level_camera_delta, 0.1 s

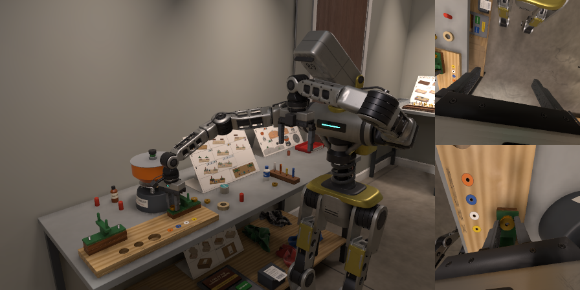R -206 698 1315, 1 100 1, -83 0 55, 29. L 261 380 1152, 0 100 0, 68 0 -74, 110. Base. Camera 773, -1 31 95, 100 3 0

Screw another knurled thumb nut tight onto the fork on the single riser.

R498500494498500501471 L499500499 B500500500
